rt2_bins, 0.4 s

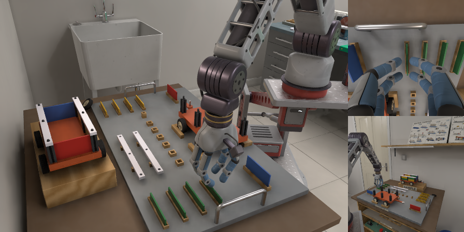R 783 -359 77, -1 0 -100, 49 -87 0, 15, tips 18 -16 146, 18 15 147, -18 15 147, -18 -15 147. Base. Camera 1342 -412 546, -87 -7 -48, -8 100 1

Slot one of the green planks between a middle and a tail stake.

0 131 128 124 128 128 128 225 128 128 128 128 128 128 128 128 128 128 128 128 128 128 128
